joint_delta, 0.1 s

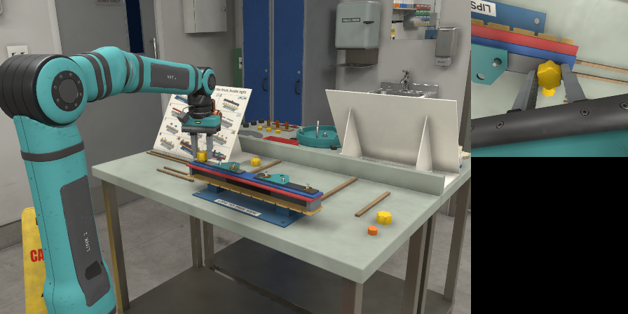R joints -3 -8 108 0 80 -7, 576 25 108, 0 0 -100, -17 99 0, 35. Base. Camera -461 -635 477, 85 44 -30, 46 -89 -3

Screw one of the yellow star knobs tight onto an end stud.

R501500500500502872465 B500500500
